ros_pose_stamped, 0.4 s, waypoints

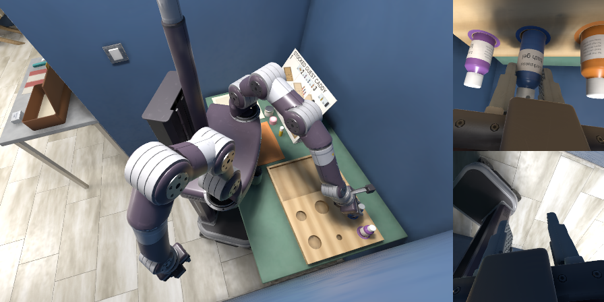R -32 -431 176, 0 0 -100, -52 -86 0, 48. L 565 -71 91, 64 8 -76, -13 99 0, 32. Base. Camera 193 -451 973, -19 51 -84, 97 25 -7
right_pose: {position: {x: -0.0322, y: -0.4313, z: 0.1763}, orientation: {x: -0.963, y: 0.269, z: -0.002, w: 0.001}}
right_gripper: {position: 0.0482}
left_pose: {position: {x: 0.5654, y: -0.0706, z: 0.0915}, orientation: {x: -0.059, y: 0.937, z: 0.022, w: 0.343}}
left_gripper: {position: 0.0322}
base: {forward: 0.0000, left: 0.0000, turn_left: 0.000}

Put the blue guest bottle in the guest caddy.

right_pose: {position: {x: -0.0322, y: -0.4313, z: 0.1764}, orientation: {x: -0.963, y: 0.269, z: -0.002, w: 0.001}}
left_pose: {position: {x: 0.5651, y: -0.0702, z: 0.0756}, orientation: {x: -0.060, y: 0.937, z: 0.021, w: 0.343}}
left_gripper: {position: 0.0262}
base: {forward: -0.0002, left: -0.0001, turn_left: 0.000}
